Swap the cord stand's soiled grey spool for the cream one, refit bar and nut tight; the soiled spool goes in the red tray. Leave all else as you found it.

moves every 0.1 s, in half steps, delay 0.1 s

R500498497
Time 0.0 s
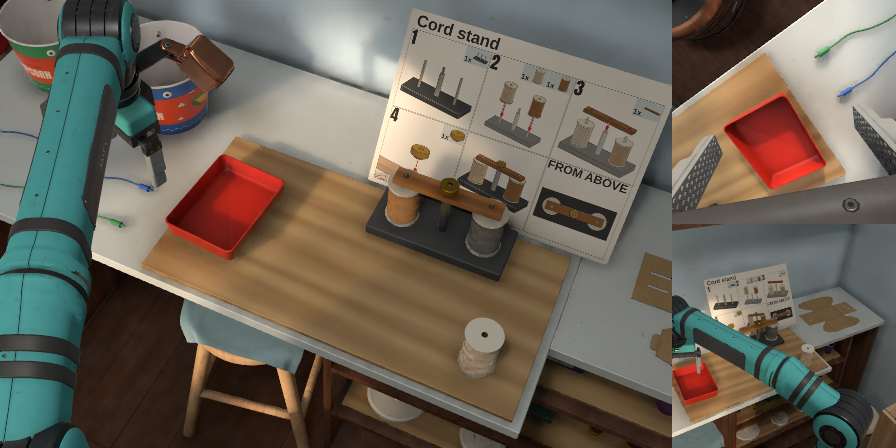C554 R426731449500600500431500572110

E509509
E533532
E568565
E603599
E628623
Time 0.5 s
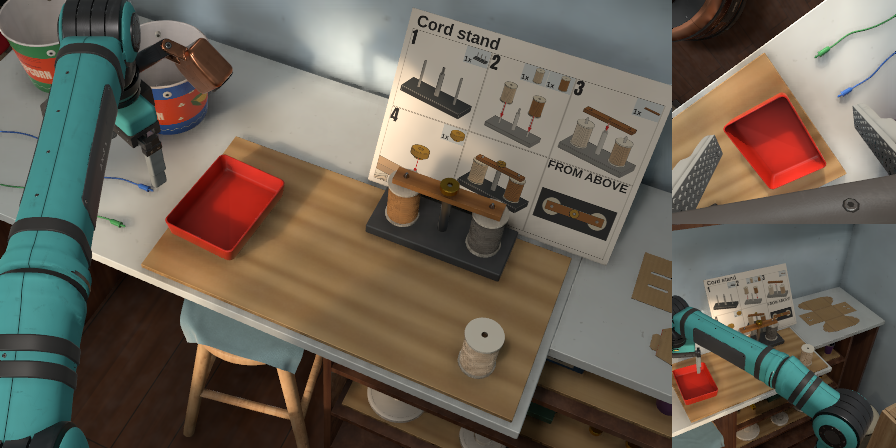C554 R425731449500600500431500573110

E638633
E630627
E607604
E571569
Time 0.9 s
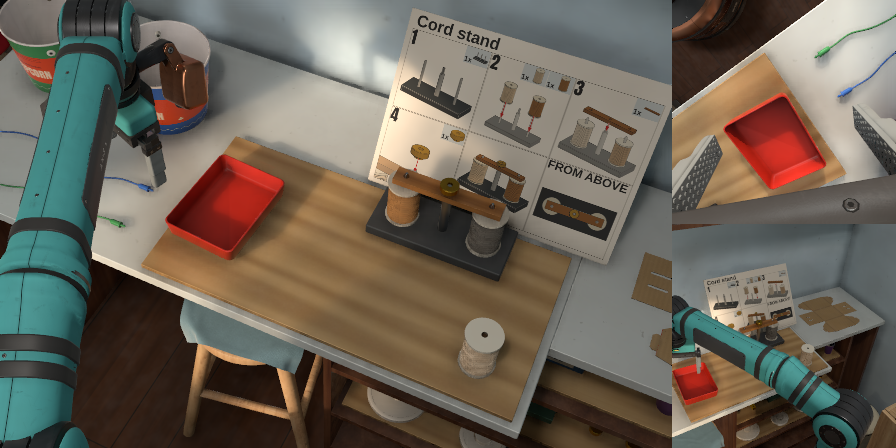C554 R425731449500600500431500572110

hold
hold
hold
hold
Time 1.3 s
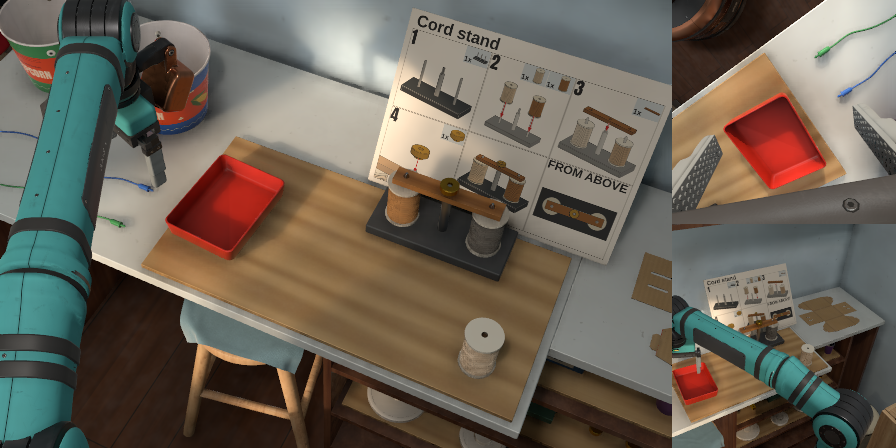C554 R425731449500600500431500572110

hold
hold
R523496497500516500460
R549496497500532500460
R585496496500552500460
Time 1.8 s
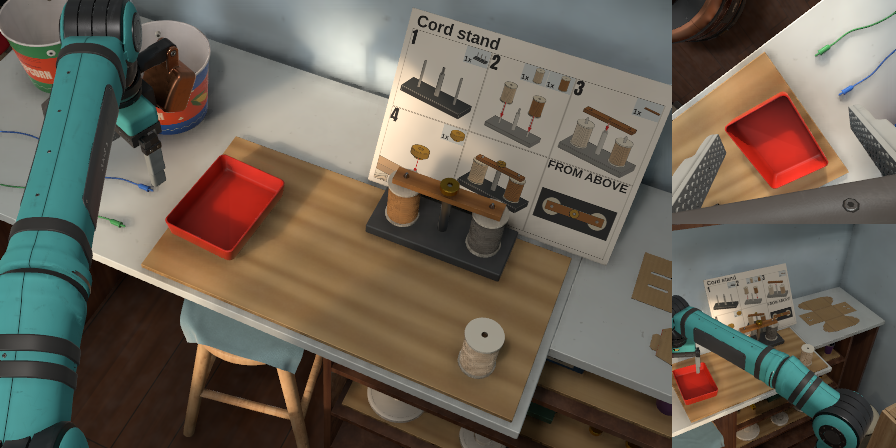C554 R427731449500600500434500575093

R608496497500562500470
R623494498501572498500
R628494500501580498500
R630494500501588498500
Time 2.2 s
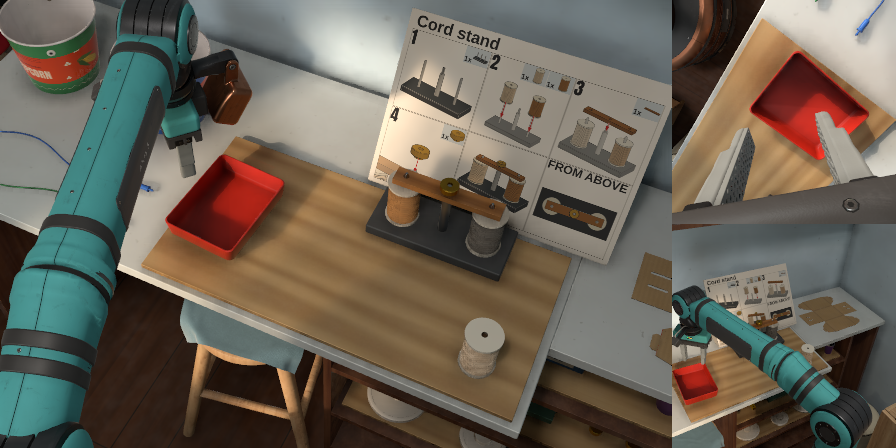C554 R448731449499600500473500596052

R631496499499594498500
R631496500498600498500
R632496499500604498500
R632498499500608498500
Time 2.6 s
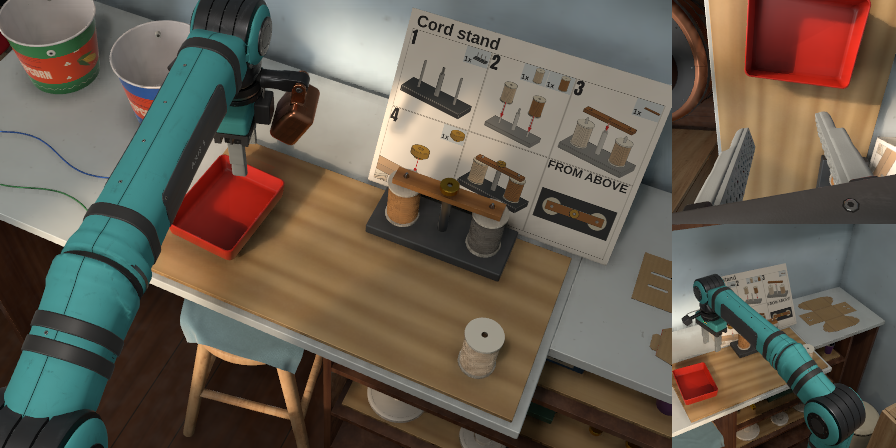C554 R468730449499600500524500597052

R632498498499608498500
R631496499499608498500
R630498499499606498500
R630498499499604499500
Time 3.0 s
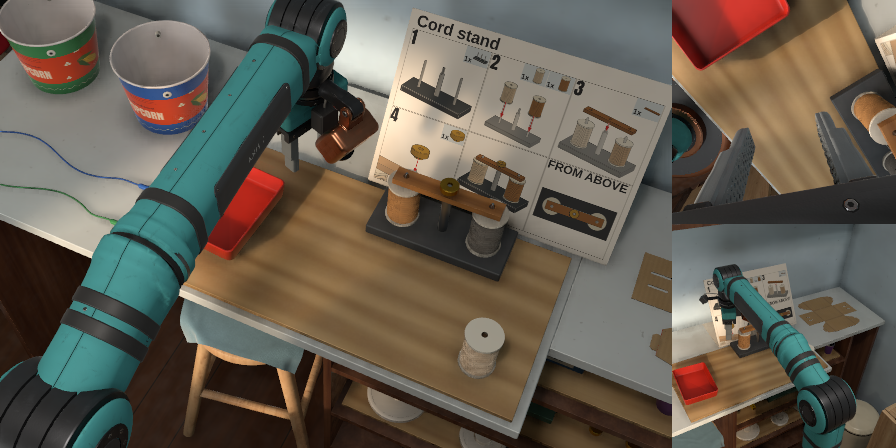C554 R494730450499600500583501556052

R631498499498600499500
R631498499499594497500
R630500498501588498500
R627502499500580498500
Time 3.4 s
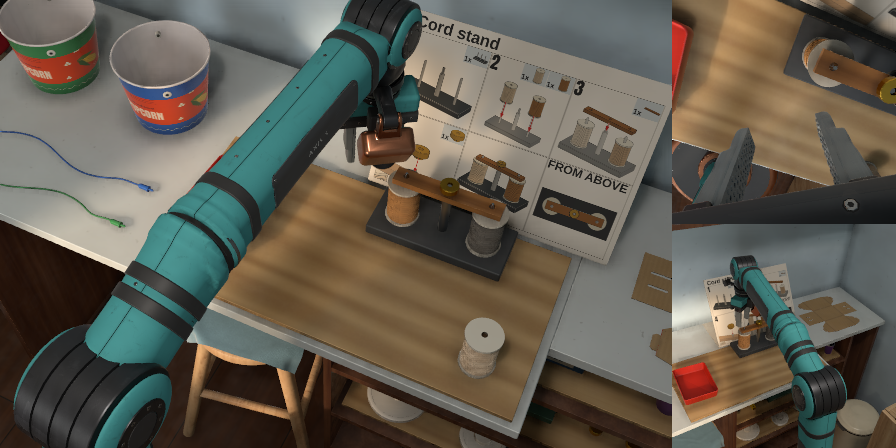C554 R517730450500600500600500500052

R622504499500574498500
R600506498500562498500
R573508497500550498500
R539504497500532500500
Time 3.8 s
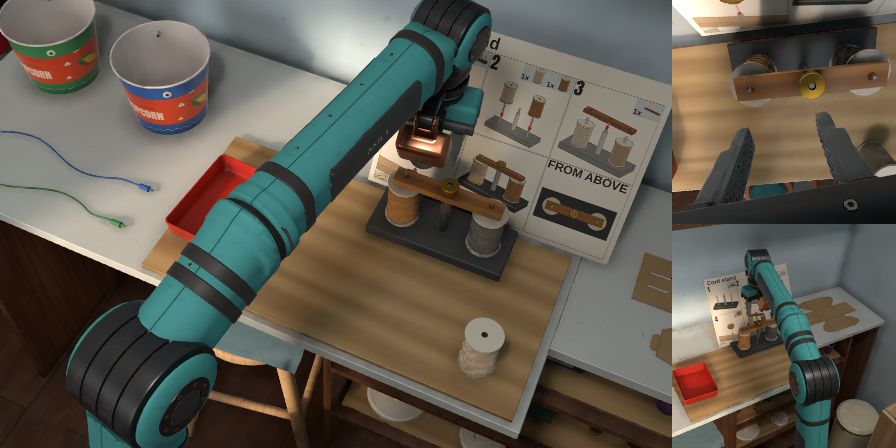C554 R534731450500600500593500464052

hold
hold
hold
hold
hold
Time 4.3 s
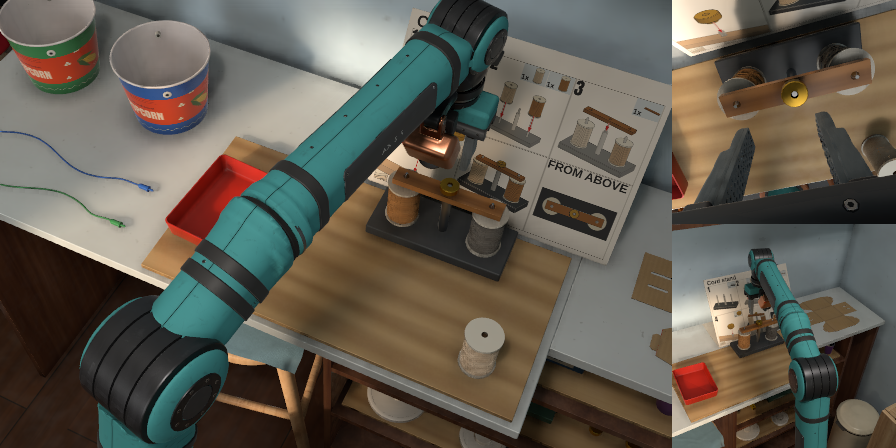C554 R538732450500600499589500455052

R499496498
R498496496
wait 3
R506514499
R516532501
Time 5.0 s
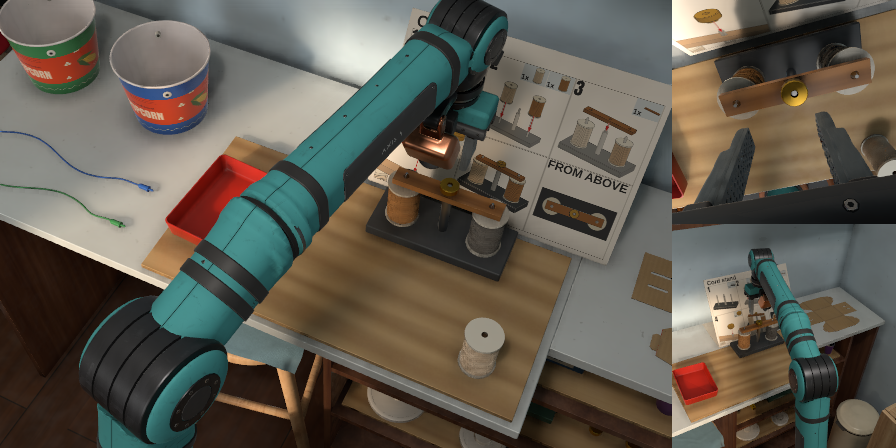C554 R538732450500600499589500455052

R522562500
R522580500
R513578498
R505560497
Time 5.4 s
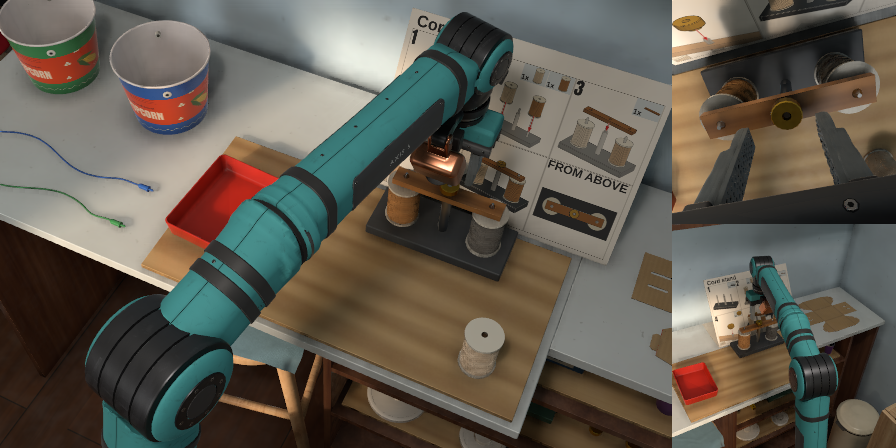C554 R542745450499600499589500455052

R499536498
R499520498
hold
R499502498
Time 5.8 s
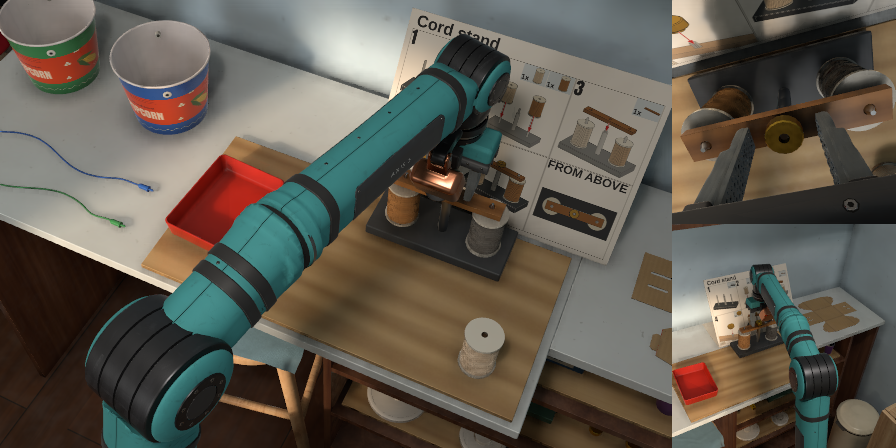C554 R542750450500600499589500455052

hold
hold
R499496498502500499460
R499496498502500499460
R499496498500500500460
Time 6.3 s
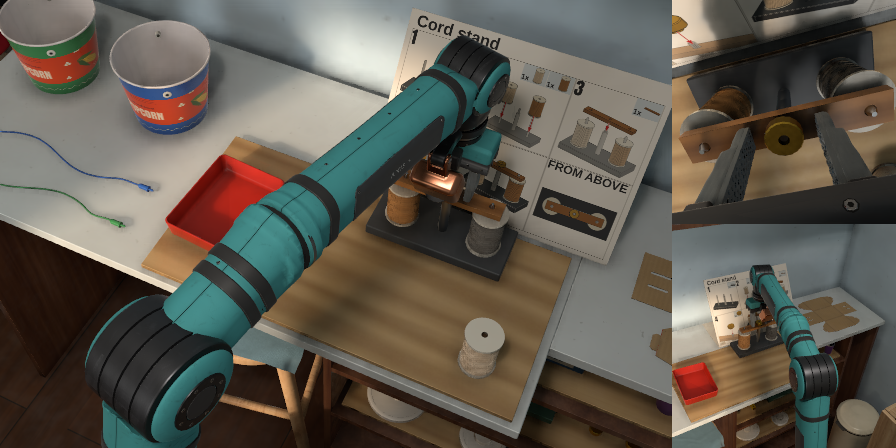C554 R542750450500600500589500455031

hold
hold
hold
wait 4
R499496498500456500500
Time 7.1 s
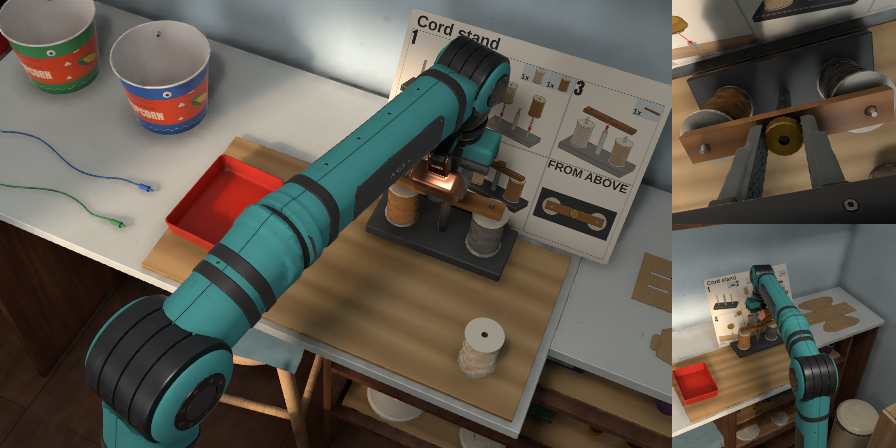C554 R542750450500600500589500455029

R499496498500414500500
R499496498500380500500
R499496498500374500500
R500496498500372500500
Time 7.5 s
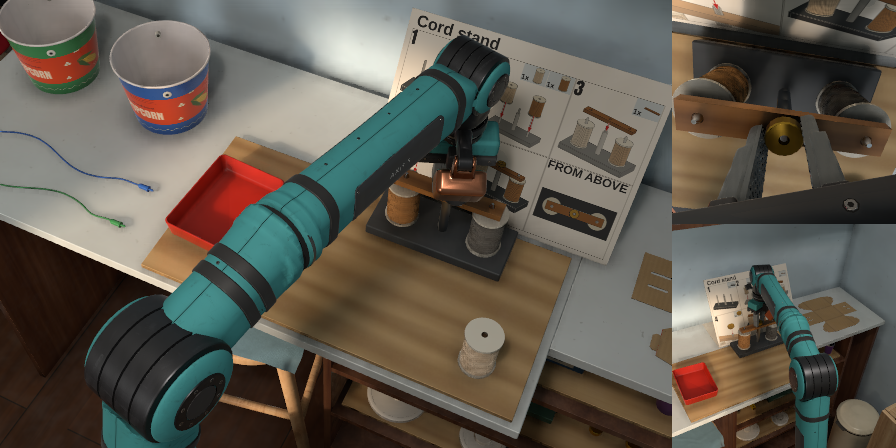C554 R542750450500600500599500513029

R498496498502372500500
R499496497502372501500
R499496497502372501500
R500496497500372500500
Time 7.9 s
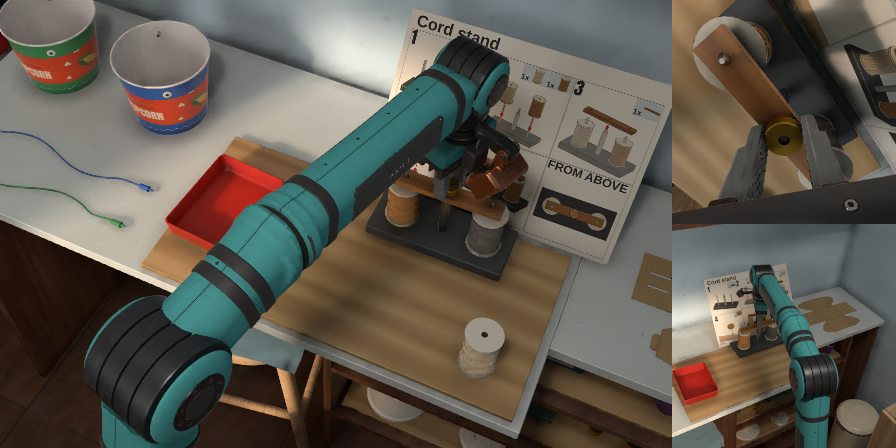C554 R542750450500600500569500572029

R500496497500372500500
R499496498500372500500
R499496498501372502500
R500496498500372502500
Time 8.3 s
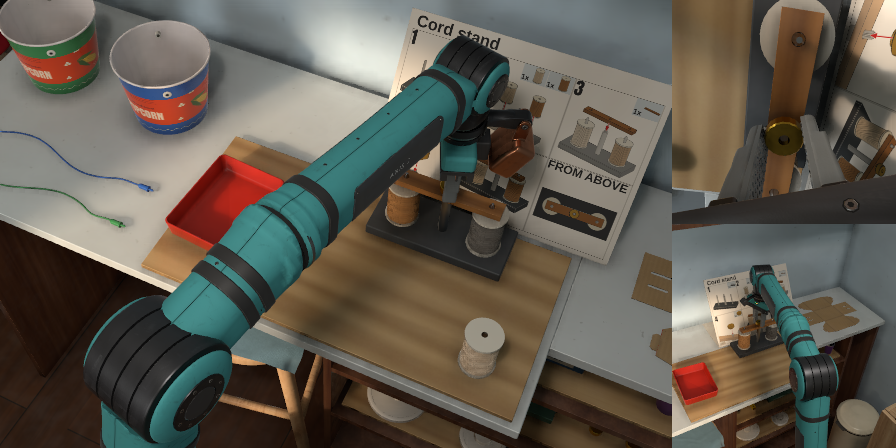C554 R542750450500600500489500599029

R500496498500372502500
R501496498500372500500
R501496498500372500500
R498496499502372501500
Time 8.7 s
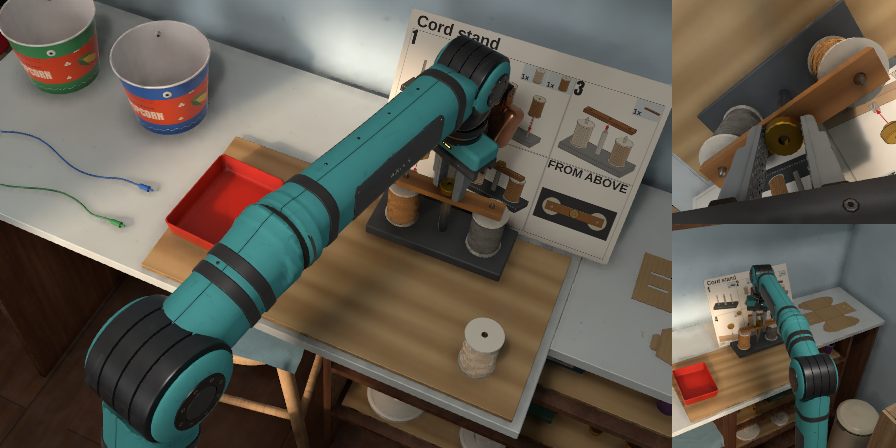C554 R542750450500600499422500563029

R499496498501372502500
R499496498501370502500
R499496498501370502500
R500494498500372502500
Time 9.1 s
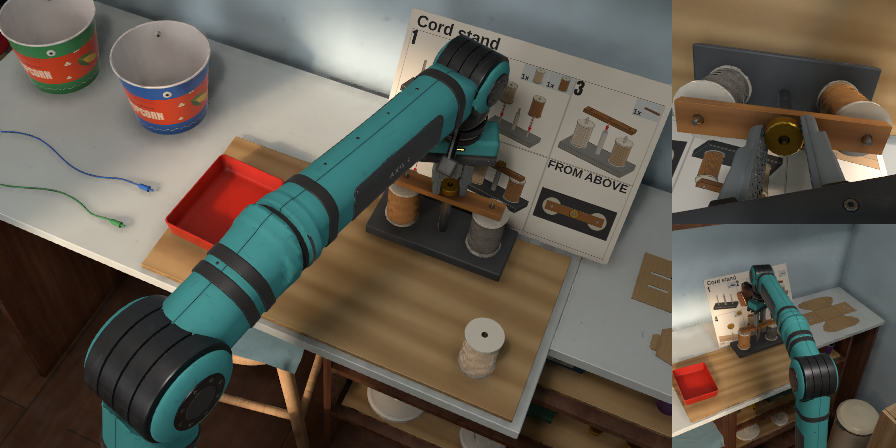C554 R542750450500600499401500489029

R500494498500372502500
R498494499499372502500
R498494499499372502500
R498494499500372503500
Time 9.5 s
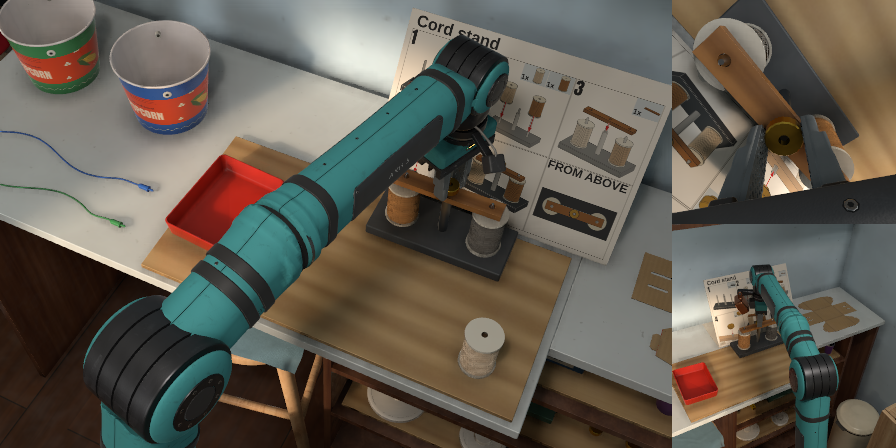C554 R542750450501600500437500422029

R499494498500372503500
R499494498499372503500
R499494498498372501500
R498494498500372500500
